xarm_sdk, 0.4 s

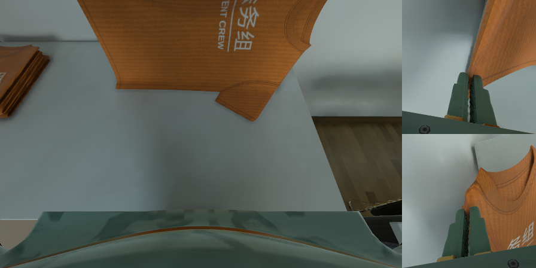R 680 -310 354, 63 0 -78, -78 -1 -63, 4. L 687 314 353, 61 1 -79, -79 0 -61, 5. Base. Head 0 63. Camera 173 0 472, 45 0 -89, 0 -100 0
right.set_servo_cartesian([680.4, -310.4, 354.0, -141.2, -0.6, -89.6])
right.set_gripper_position(34)
left.set_servo_cartesian([687.1, 314.1, 352.6, -142.2, 0.7, -89.5])
left.set_gripper_position(37)
base.move(0.0, 0.0, 0.0)
head.move(0.0, 62.9)

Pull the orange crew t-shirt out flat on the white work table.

right.set_servo_cartesian([684.5, -310.6, 402.9, -135.7, -0.5, -89.7])
right.set_gripper_position(47)
left.set_servo_cartesian([691.6, 314.5, 401.6, -136.3, 0.5, -89.5])
left.set_gripper_position(48)
